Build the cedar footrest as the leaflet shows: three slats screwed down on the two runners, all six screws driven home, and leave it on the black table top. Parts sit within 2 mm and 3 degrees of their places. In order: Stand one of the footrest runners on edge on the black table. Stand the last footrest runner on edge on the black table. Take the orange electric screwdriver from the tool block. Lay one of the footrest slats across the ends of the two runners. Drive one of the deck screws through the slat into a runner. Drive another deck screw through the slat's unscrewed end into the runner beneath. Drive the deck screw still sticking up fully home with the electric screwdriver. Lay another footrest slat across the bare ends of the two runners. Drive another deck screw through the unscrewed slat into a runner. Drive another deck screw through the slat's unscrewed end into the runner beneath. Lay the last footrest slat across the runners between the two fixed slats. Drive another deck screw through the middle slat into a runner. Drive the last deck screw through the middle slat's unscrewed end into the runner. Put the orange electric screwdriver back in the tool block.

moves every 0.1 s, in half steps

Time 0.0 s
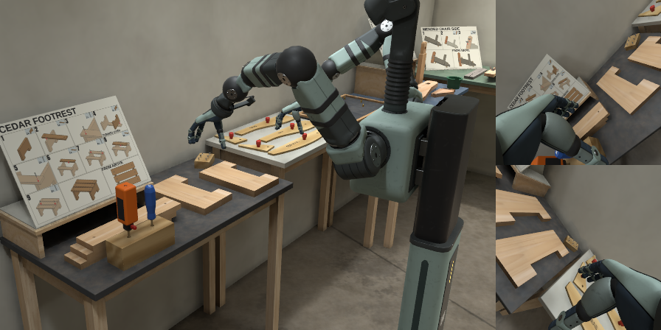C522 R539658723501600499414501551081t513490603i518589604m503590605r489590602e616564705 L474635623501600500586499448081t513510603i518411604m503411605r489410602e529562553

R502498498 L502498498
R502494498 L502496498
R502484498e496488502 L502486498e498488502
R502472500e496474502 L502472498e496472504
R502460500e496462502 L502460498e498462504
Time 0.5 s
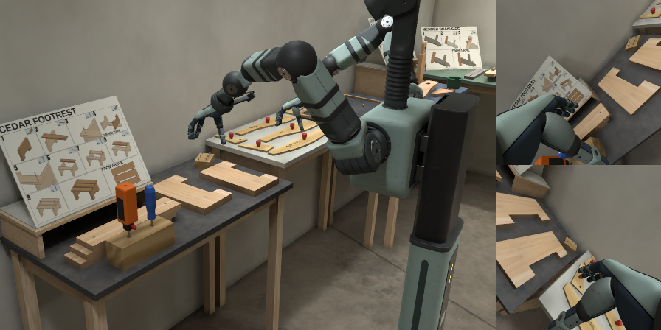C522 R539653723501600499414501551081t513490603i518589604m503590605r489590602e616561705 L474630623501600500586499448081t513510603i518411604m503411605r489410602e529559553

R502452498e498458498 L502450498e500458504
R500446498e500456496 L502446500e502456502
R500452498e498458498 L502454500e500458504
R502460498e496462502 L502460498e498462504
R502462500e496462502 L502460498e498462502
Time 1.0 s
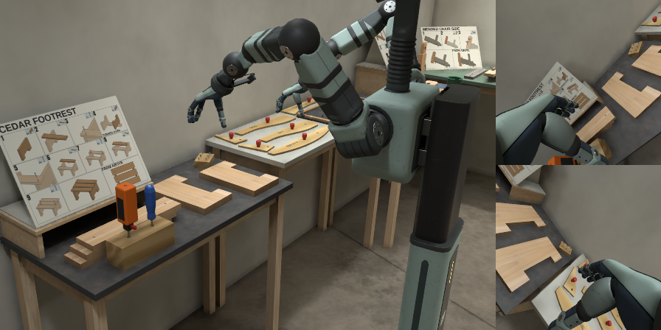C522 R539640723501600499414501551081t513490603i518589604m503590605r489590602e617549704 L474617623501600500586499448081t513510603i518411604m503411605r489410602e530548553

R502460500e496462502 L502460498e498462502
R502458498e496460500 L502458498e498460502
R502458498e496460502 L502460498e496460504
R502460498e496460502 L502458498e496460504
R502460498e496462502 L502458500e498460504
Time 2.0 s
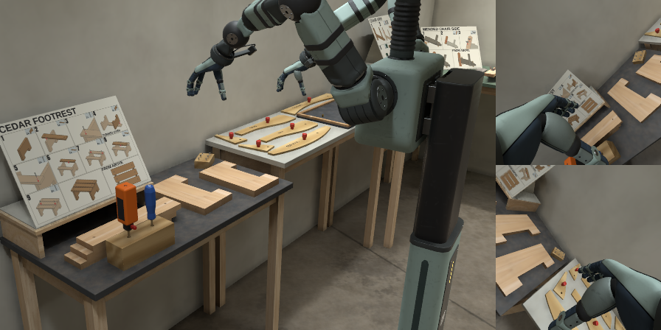C522 R539622723501600499414501551081t513490603i518589604m503590605r489590602e616528705 L474599623501600500586499448081t513510603i518411604m503411605r489410602e529526553

hold
hold
R502496498
hold
B502501498
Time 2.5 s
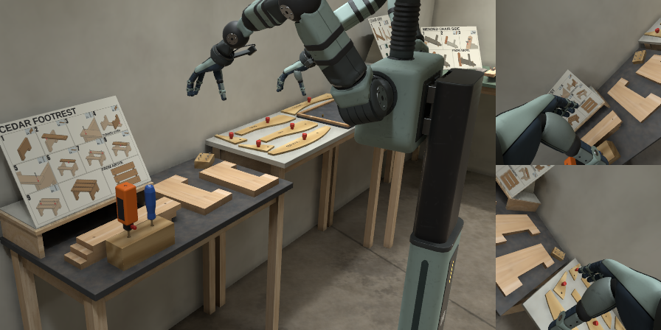C522 R539622723501600499414501551081t513490603i518589604m503590605r489590602e616528705 L474599623501600500586499448081t513510603i518411604m503411605r489410602e529526553

B508504488
B517509472
B526514456
B534517444
B540519437
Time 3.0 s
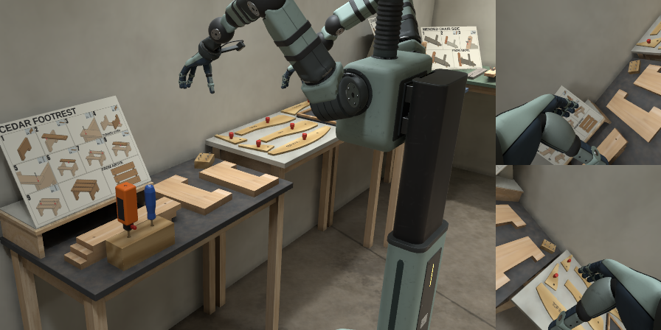C522 R543622734501600499423501564081t513490603i518589604m503590605r489590602e616529705 L464599645501600500577499436081t513510603i518411604m503411605r489410602e511527566

B543520433
B542520433
B539518438
B533516446
B526513458
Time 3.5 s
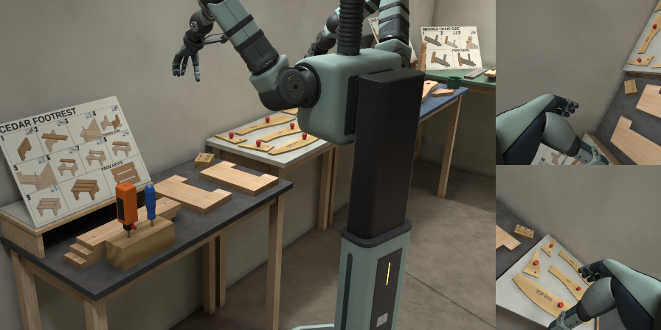C522 R552622751501600499440501580081t513490603i518589604m503590605r489590602e616528705 L454599682501600499560499420081t513510603i518411604m503411605r489410602e481526594

B516508474
hold
hold
hold
hold
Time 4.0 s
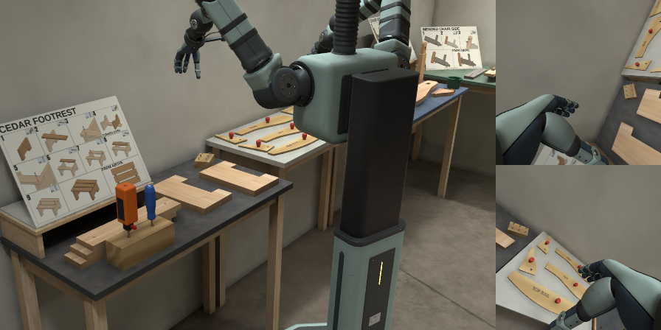C522 R554621752500600499442501581081t513490603i518589604m503590605r489590602e617528704 L455598686500600500558499418081t513510603i518411604m503411605r489410602e476526600

hold
hold
hold
hold
hold
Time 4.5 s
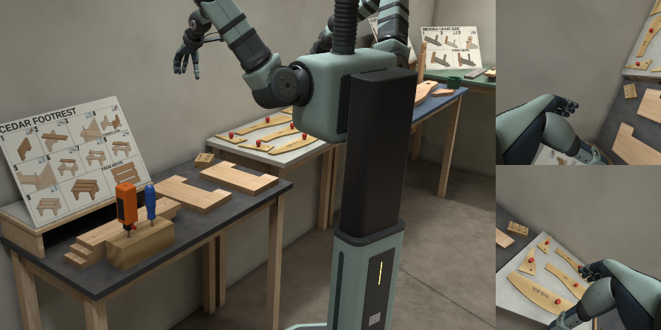C522 R553622753501600499442501581081t513490603i518589604m503590605r489590602e616528705 L454599687501600499558499418081t513510603i518411604m503411605r489410602e476526601

hold
R490514486500498500500t500502501i500498501m500498500r500498500
R477534473500496500500t500505501i500495501m500495500r500495500
R465552457500492500500t500504501m500495500r500495500
R458566443500490500500t500503501i500498500m500499500
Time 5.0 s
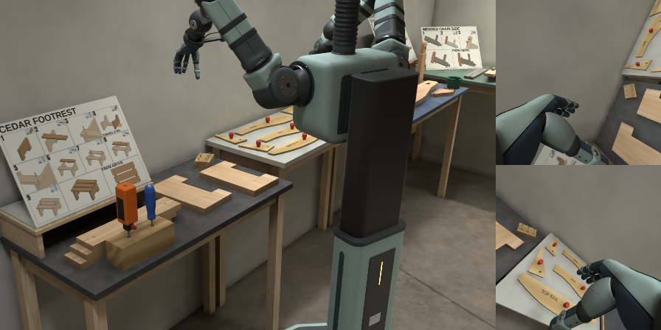C522 R548631746501600499438501579078t513494604i518584605m503585605r490585602e611530707 L454599687501600499558499418081t513510603i518411604m503411605r489410602e476526601

R454572436502490500500t500508501i500497501m500499500
R454570436502490502500t500501500i500499500m500498500r500499500
R454572434500490502500m500498500
R454572436500490500500
R454574436500490500500i500501500
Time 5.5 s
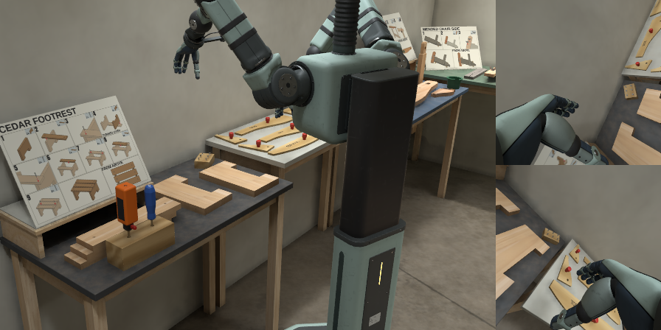C522 R535651728501600499431501573075t513495605i518583605m503584605r490584602e588539713 L454599687501600499558499418081t513510603i518411604m503411605r489410602e476526601

R454572438500490500500
R454572438500490500500
R456572438502490502500
R458574443502490502500
R466578453500490500500
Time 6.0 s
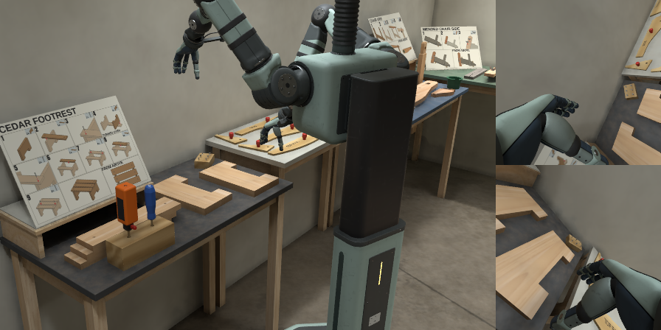C522 R522672712500600500425500566076t513495605i518584606m503584605r490584602e564556711 L454599686501600499558499418081t513510603i518411604m503411605r489410602e476526601

R479588469500492500500
R492592486500492502500e474592511
R500574496500492502500e490574514
R504548502
R502524500502498500500
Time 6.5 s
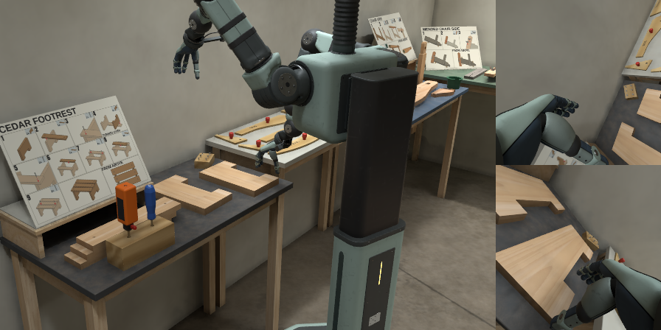C522 R520691709500600500421500561076t513495605i518583606m503584605r490584602e556576713 L454599687501600499558499418081t513510603i518411604m503411605r489410602e476526601

hold
R502498498
hold
hold
hold
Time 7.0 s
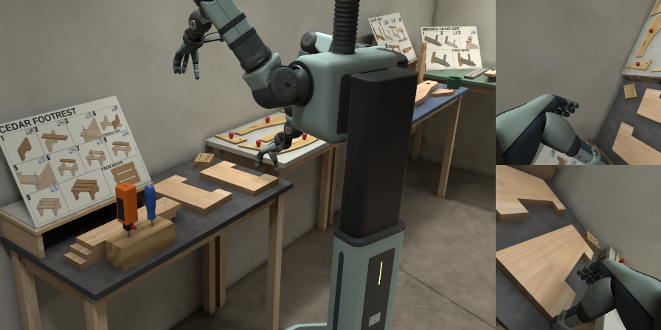C522 R520691709500600501421500561076t513495605i518583606m503584605r490584602e556577712 L454599686501600499558499418081t513510603i518411604m503411605r489410602e476526601

hold
R504498500
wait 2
R502498498
hold
R504504498 L504504500498498498500t500497501i500503501m500503500r500504500
R506518498498498500500 L506512500498492492500t500494501i500507501m500507500r500507500
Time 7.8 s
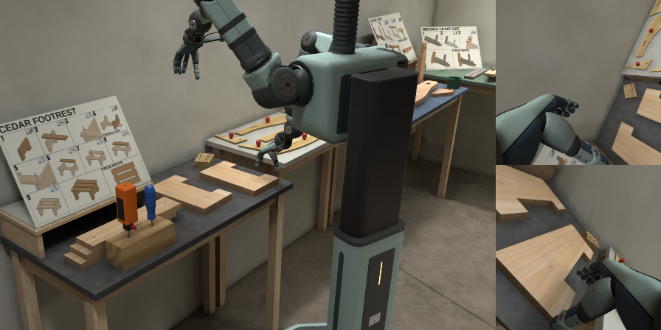C522 R521691709500600501421500561076t513495605i518583606m503584605r490584602e556577713 L454599686501600499558498419081t513510603i518412604m503411605r489411602e476526601

R506528498 L506522502496486486500t500490501i500510501m500510500r500510500
R506530500 L508532504493480480500t500494500i500505500m500506500r500505500
R504532500 L508538504491476476500t500496500i500504500m500505500r500505500
R504530500 L510540502491474476500t500499500i500499500m500501500r500504500
R502522498 L510540502493474476500t500492501i500505500m500503500
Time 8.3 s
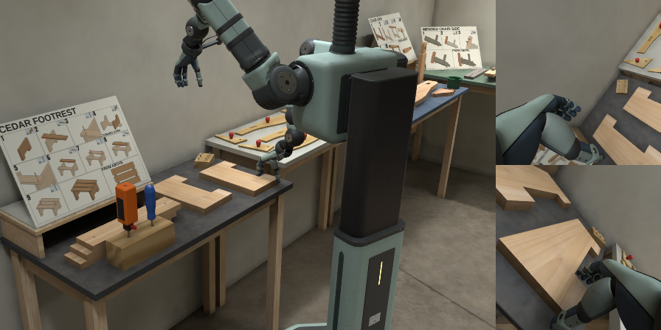C522 R521700709500600500420500560076t513495605i518583606m503584605r490584602e555584713 L456608687521598494571481432067t513501605i518421606m503421605r490421602e474529608

R502514498 L510540502493474474500t500499500i500501500m500501500r500501500
R502508500t500503500i500497500m500497500r500497500 L510540502493474474500t500498500r500501500
Rt500507500i500494500m500493500r500493500 L508542502491474476500t500488500i500506501m500504500
Rt500510500i500491500m500490500r500490500 L508542502491476476500t500501500i500501500m500501500
Rt500511500i500490500m500489500r500489500 L510540502493476476500t500495500i500503500m500503500
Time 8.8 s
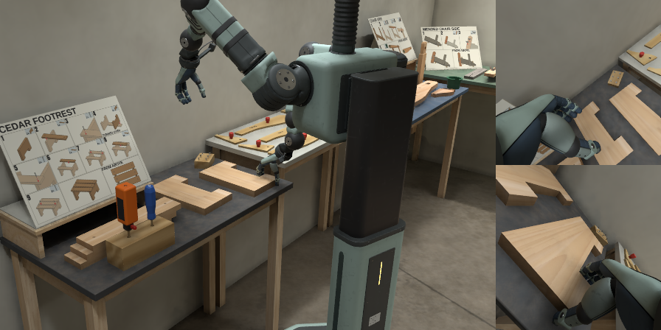C522 R521702709500600500420500560063t513502605i518577606m503577605r490577602e555586712 L458620688545589495578458453054t513492605i518426606m504424605r490423602e469536616

R500488500496500496500t500511500i500490500m500489500r500489500 L510540500493474476500t500506499i500497499m500499500
R500470500490500490500t500504500i500499500m500499500r500499500 L510542500491474474500
R498450502487500482500t500516499i500495500m500498499r500499500 L510542500491474474500m500499500
R496434504481500475500t501528497i500490500m500496499r500498500 L510540500493474476500
R490424508477502471500t501530495i500486499m500492499r500496500 L512542500493476476500
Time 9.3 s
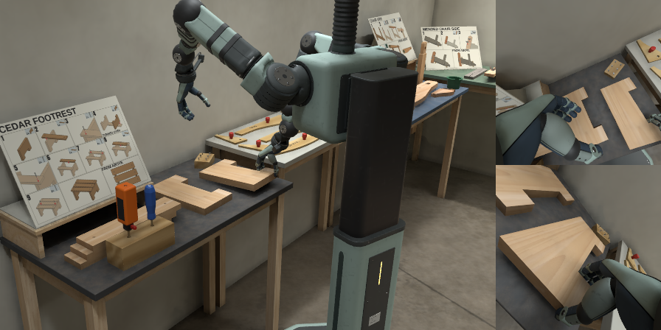C522 R521693709513599489421517559055t513506605i518574606m503574605r489574602e556575713 L461631689566575502573436477062t513497604i518423605m504424605r490423602e463545621

R486422512477500469500t501530495i499483499m500489499 L512542500493476476500
R481426515477500469500t501529495 L510542500493474476500
R479430517477500469500 L510542500493474476500
R479438517479500471500i500483498 L512542500491474474500
R481450515481500477500 L512542500491474474500
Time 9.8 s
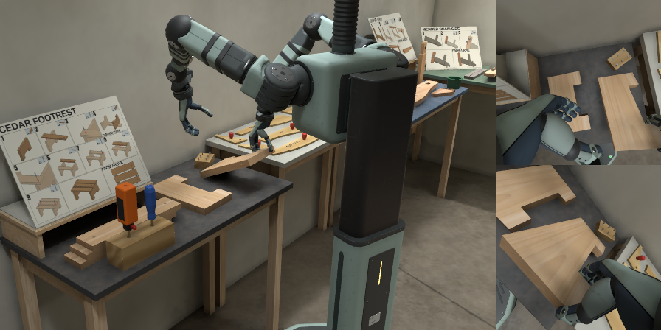C522 R516674713540587470431550552054t513507605i517574606m503574605r489574602e557562709 L464642690580558515559419499062t513498604i518423605m504424605r490423602e457557623

R490468510487500484500 L512542500493474476500
R498484504 L512542498493476476500
L512540498493476476500
L512542498491474476500
L514542500491474476500
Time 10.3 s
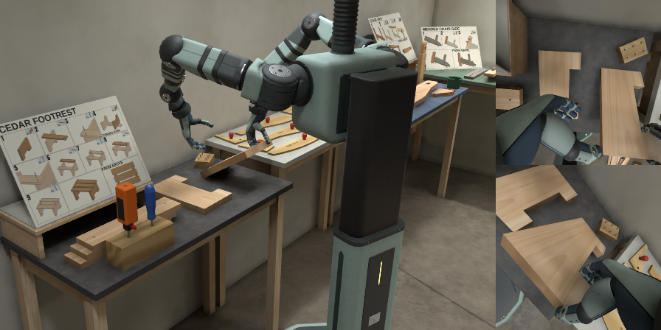C522 R514670715546582465435558549054t514507605i517574605m503574605r489573602e556562707 L466654691586539531536408518062t513498604i518423605m504424605r490423602e452570623

Rt499529494 L514542500493474474500
L512542500493474474500
R502498498 L514542498493474476500
L514540498493474476500
L514542498491474476500
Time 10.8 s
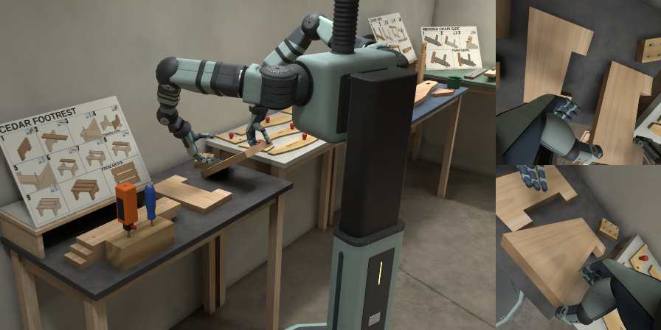C522 R514670715546582465435558549054t514507605i517574605m503574605r489573602e556562707 L469665692584522550506405530062t513498604i518423605m504424605r490423602e450585621

L514542500491476476500
L514542500493474476500
L514540498493474476500
L514540498493474476500
Rt498529495i500483499 L516540501493474474500
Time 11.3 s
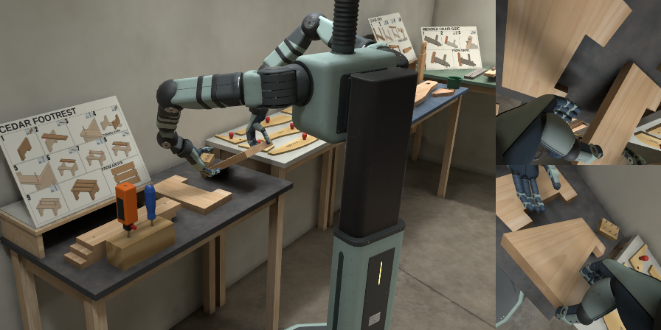C522 R514670714546582465435558549054t514507605i517574605m503574605r489573602e556562707 L472676693573508568476410536062t513498604i518423605m504424605r490423602e450600618

L516542501491474474500
L512534498493478480500
L510524498494484486500
L506512498498490492500
L506504498
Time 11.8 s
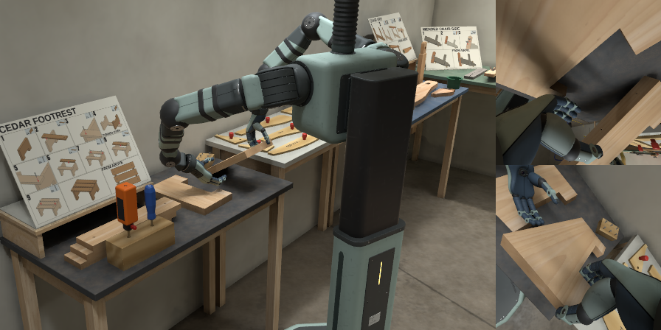C522 R514670715546582465435558549054t513507605i517574605m503574605r489573602e556562707 L474685693561500580455418535062t513498604i518423605m504424605r490423602e452611615

L502500498500500500500
hold
hold
L504498500
hold
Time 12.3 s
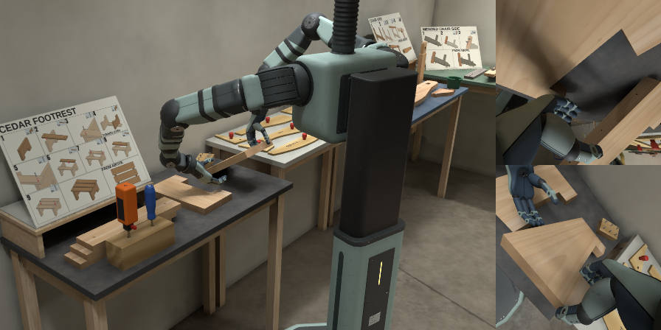C522 R514670715546582465435558549054t513507605i517574605m503573605r489573602e556562707 L474685693561500580454418535062t513498604i518423605m504424605r490423602e453611615

L506496500
R502498498 L508494500
hold
Rt497529494m501490498r501495500
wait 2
L504500506502500500500
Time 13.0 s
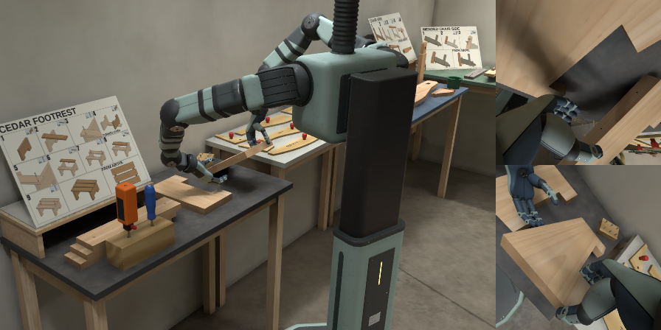C522 R514670714546582465435558549054t513507605i517573605m503573605r489573602e556562707 L475684694561500580454418535062t513498604i518423605m504424605r490423602e452611615

L505502518504502500500
L511504530506502500500
L517504539508502500500
L523502539
L527498537504500500500
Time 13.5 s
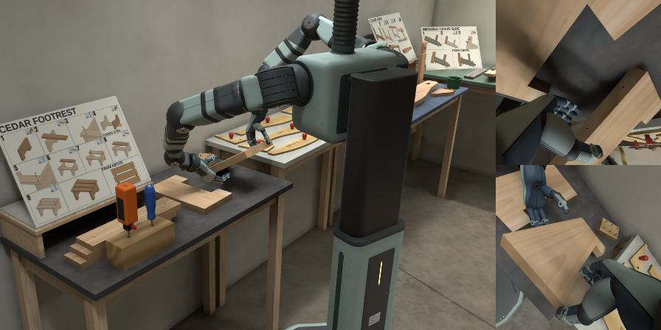C522 R514670714546582465435558549054t513507605i517573605m503573605r489573602e556562707 L478686702562496578455416531062t513498604i518423605m504424605r490423602e456614622

L529496533
L529496531
L523496525
L516496515
L510496506
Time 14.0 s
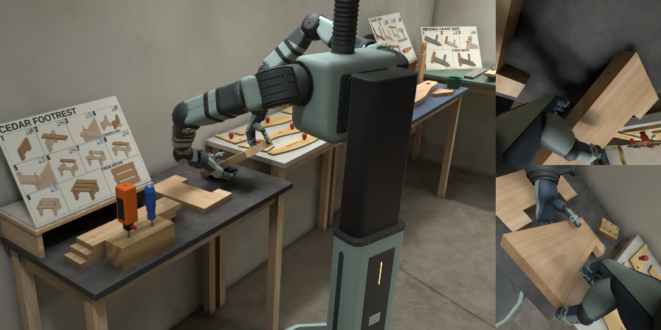C522 R514670714546582465435558549054t513507605i517574605m503574605r489573602e556562707 L483685710562495579455416530062t513498604i518423605m504424605r490423602e459616627

hold
hold
Lt500496500i500504500m500503500r500503500
Lt500492500i500507500m500506500r500506500
Lt500489500i500510500m500509500r500509500
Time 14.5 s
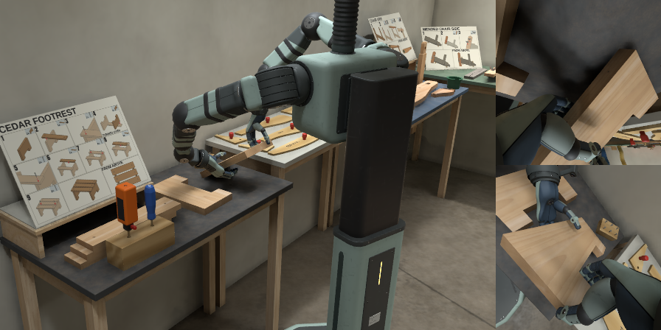C522 R514670714546582465435558549054t513507605i517574605m503574605r489573602e556562707 L484685710562495579455416530052t513493604i518428605m504428605r490428602e459616627

Lt500489500i500510500m500511500r500511500
Lt500489500i500511500m500511500r500511500
Lt500490500i500511500m500511500r500511500
Lt500491500i500511500m500511500r500511500
Lt500491500i500510500
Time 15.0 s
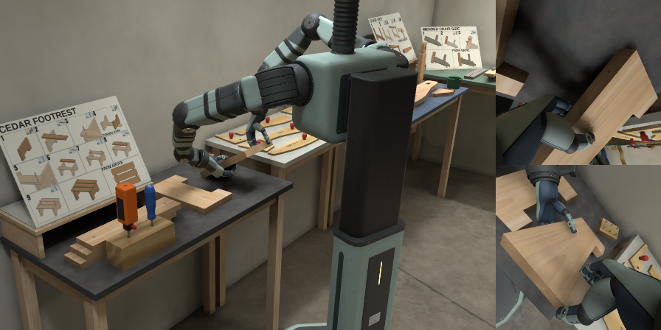C522 R514670714546582465435558549054t513507604i517574605m503574605r489573602e556562707 L484685710562495579455416530022t513478605i518444606m504444606r490444602e459616627

Lt500498500i500501500m500501500r500505500
L504496500500500500500t501493497i500503498m500501498r500502499
Lt501485495i500507497m500503498r500503499
Lt501482494i499510497m500505498r500504499
L502498500r500504499
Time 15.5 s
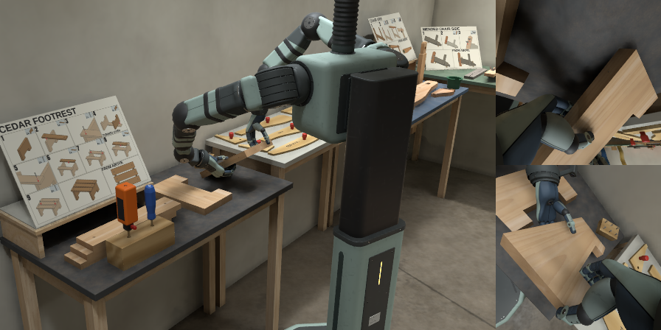C522 R514670714546582465435558549054t513507604i517574605m503574605r489573602e556562707 L484685710562495579455416531020t513477604i517444605m503444605r489445603e459616627

Lt502482495i499511497m500507498
hold
Li500511497m500506498
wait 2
R504498498t498518498i500490500m501494499r500497500
Rt500503500i500498500m500499500r500499500
R504498498t500499500i500501500m500501500r500501500
hold
Rt499499500r500501500
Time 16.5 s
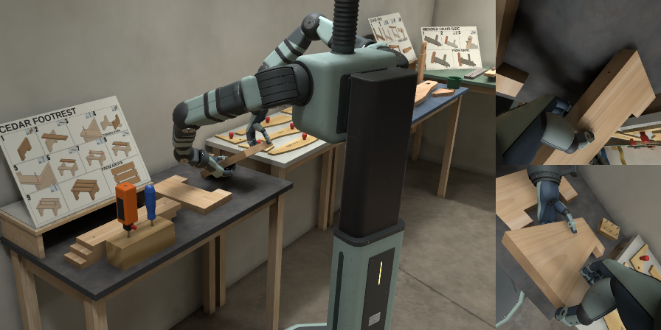C522 R514670714546581465435558549058t513505604i517576605m503576605r489575602e556562707 L484685710562495578455416531020t513477604i517445605m503445605r489445602e459616627

Ri500501500m500501500r500501500
Rt500496500i500503500m500504500r500504500
Rt500492500i500508500m500508500r500507500
Rt500490500m500510500r500510500
Rt500492500i500508499m500508500r500509500
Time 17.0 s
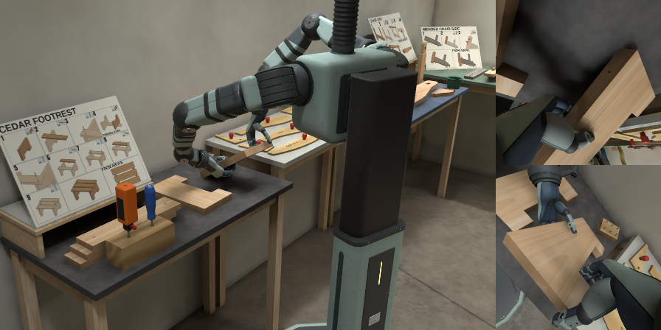C522 R514670714546582465435558549074t513497605i517584605m503584605r489583603e556562707 L484685710562495578455416531020t513477604i517445605m503445605r489445602e459616627

Ri500504500m500503500r500504499
Ri500501500 Lt501482494r501504499
R500494500i500498501m500498500r500499500
R496484504i500498500
R490472510
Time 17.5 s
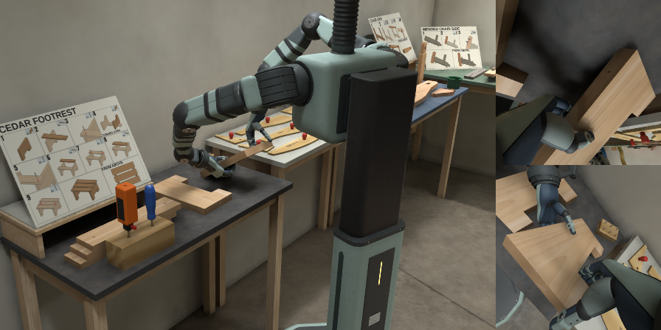C522 R513669715546582465435558549080t513493604i517585605m503586605r489586602e556561707 L484685710562495578455416531020t513477604i517445605m503444605r490445602e459616627

R485460518
R491454526502502502500 L502492498
R513458532506502506500 L498484498
R539470539510502510500 L492472496
R564480546512504514500 L488458496500502502500
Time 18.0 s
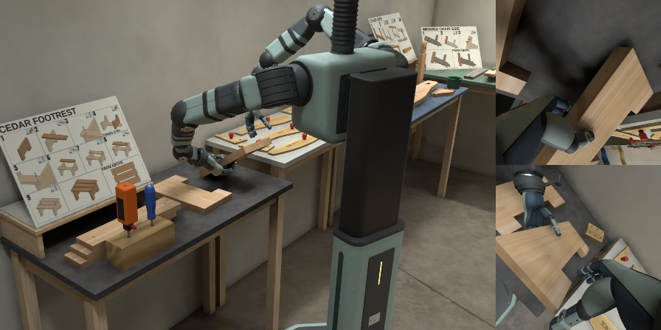C522 R514659723542585468433553552079t513493604i517585605m503585605r489586602e561554708 L482683710562495579455416531020t514477604i517444605m503445605r490445602e458614626

R582484551513504516500 L490448496502510504500
R590488553515504519500e583472537 L496448494504518510500t498482494
R588490551515504519500e587480535 L502450492504526514500
R590490553515506517500 L506448490503530516500
R590488553515506517500 L508448490503532516500t497483494i500514496m501505499
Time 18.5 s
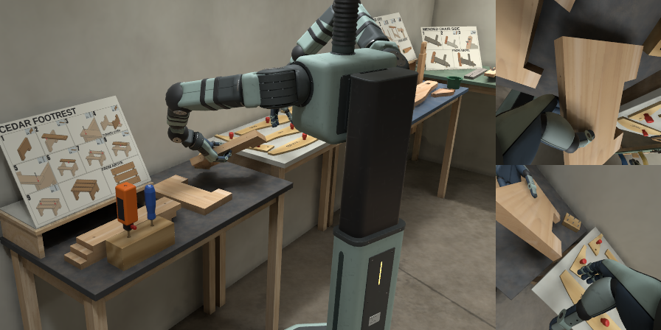C522 R537656738526594479428533561079t513493604i517585605m503585605r489586602e584545717 L481670708575501566470412536020t515476604i517443605m503445605r490447602e454601628

R590488551515504517500 L508448490505532516500
R590490551515504517500 L510448490505532518500
R590490553515504519500 L508448490505532518500
R588490551513504516500 L510450490505532516500
R588492551513506516500 L510448490505534518500
